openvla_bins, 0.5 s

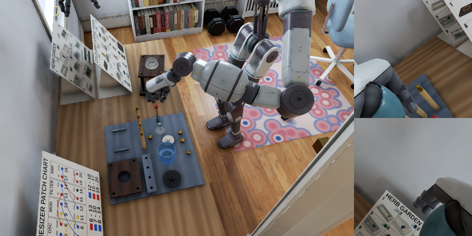R -437 -501 1250, 0 60 80, -91 33 -24, 119, tips 21 -14 152, 30 130 154, 6 130 155. L -91 -84 1259, -2 60 80, 99 -12 12, 8, tips 22 -37 153, 24 -76 154, 8 -54 92. Base. Camera 1162, -1 -60 -80

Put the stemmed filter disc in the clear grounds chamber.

128 128 128 128 128 128 255 128 128 128 128 128 128 128 128 128 131 167 137 128 128 128 23 128 133 130 127 121 130 128 128 131 128 128 128
